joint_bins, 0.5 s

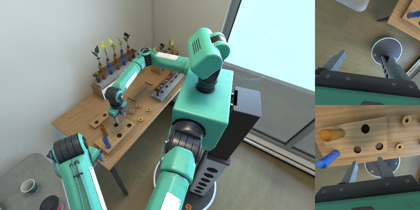R joints 85 13 -92 101 -96 88 -79, 498 48 1030, 1 -1 -100, -22 -97 1, 52. L joints 6 91 19 129 107 -108 42, 365 434 1221, 0 0 -100, 0 -100 0, 110. Torso joints 732. Base. Camera 66 548 1852, 23 -62 -75, -94 -35 0

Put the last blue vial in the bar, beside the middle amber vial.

124 69 127 54 128 125 114 121 128 129 128 128 128 129 128 255 128 128 128 128
